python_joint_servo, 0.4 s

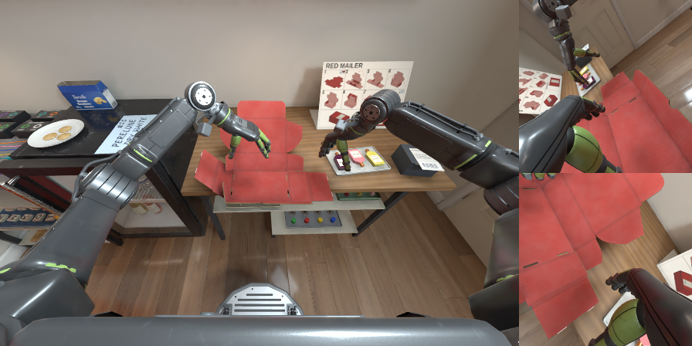R joints 79 51 -76 91 79 -76 12, 524 -259 937, -27 -14 -95, 85 42 -30, 96, tips 15 -12 123, 21 106 124, 4 106 126, -12 107 122, -28 104 102. L joints 66 23 -52 82 87 -82 -38, 514 35 973, 0 -3 -100, -4 100 -3, 96, tips 15 12 123, 21 -106 124, 4 -106 125, -13 -107 122, -28 -104 102. Torso joints 412. Base. Head 0 50. Camera 101 -2 1377, 64 0 -77, 0 -100 0
right.servo_j([1.374, 0.897, -1.332, 1.588, 1.374, -1.323, 0.216])
right.gripper.move(0.096)
right.move_thumb(0.015, -0.012, 0.123)
right.move_index(0.021, 0.106, 0.124)
right.move_middle(0.004, 0.106, 0.126)
right.move_ring(-0.012, 0.107, 0.122)
right.move_little(-0.028, 0.104, 0.102)
left.servo_j([1.153, 0.409, -0.900, 1.438, 1.521, -1.438, -0.671])
left.gripper.move(0.096)
left.move_thumb(0.015, 0.012, 0.123)
left.move_index(0.021, -0.106, 0.124)
left.move_middle(0.004, -0.106, 0.125)
left.move_ring(-0.013, -0.107, 0.122)
left.move_little(-0.028, -0.104, 0.102)
torso.move(0.412)
base.move(0.000, 0.000, 0.000)
head.move(0.001, 0.873)

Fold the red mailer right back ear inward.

right.servo_j([1.375, 0.897, -1.332, 1.590, 1.374, -1.324, 0.213])
right.move_thumb(0.016, -0.012, 0.123)
right.move_middle(0.005, 0.106, 0.126)
right.move_ring(-0.012, 0.107, 0.121)
left.servo_j([1.102, 0.371, -0.928, 1.360, 1.505, -1.413, -0.793])
left.move_thumb(0.016, 0.012, 0.123)
left.move_index(0.022, -0.105, 0.124)
